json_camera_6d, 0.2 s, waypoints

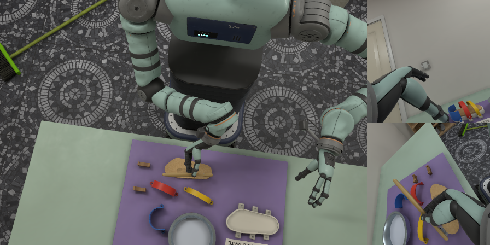R 25 154 1080, -9 100 -3, -61 -3 79, 0, tips 12 33 104, 15 46 105, 4 46 105. L 320 176 937, -51 77 38, -9 -48 87, 81, tips 13 10 103, 18 -89 104, 3 -89 105. Base. Camera 1170, 0 -28 -96
{"right": {"position": [0.025, 0.154, 1.080], "rotation": [-0.786, -0.087, -0.612, -0.612, -0.030, 0.790], "gripper": 0.000, "thumb": [0.012, 0.033, 0.104], "index": [0.015, 0.046, 0.105], "middle": [0.004, 0.046, 0.105]}, "left": {"position": [0.320, 0.176, 0.937], "rotation": [-0.855, -0.415, -0.312, -0.086, -0.481, 0.873], "gripper": 0.081, "thumb": [0.013, 0.010, 0.103], "index": [0.018, -0.089, 0.104], "middle": [0.003, -0.089, 0.105]}, "base": [0.000, 0.000, 0.000]}

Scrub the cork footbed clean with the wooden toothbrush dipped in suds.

{"right": {"position": [0.021, 0.155, 1.091], "rotation": [-0.616, -0.074, -0.785, -0.783, -0.051, 0.620], "gripper": 0.000, "thumb": [0.013, 0.051, 0.096], "index": [0.017, 0.033, 0.099], "middle": [0.003, 0.041, 0.103]}, "left": {"position": [0.319, 0.175, 0.937], "rotation": [-0.855, -0.415, -0.311, -0.085, -0.480, 0.873], "gripper": 0.081, "thumb": [0.013, 0.010, 0.103], "index": [0.018, -0.089, 0.104], "middle": [0.003, -0.089, 0.105]}, "base": [0.000, 0.000, 0.000]}
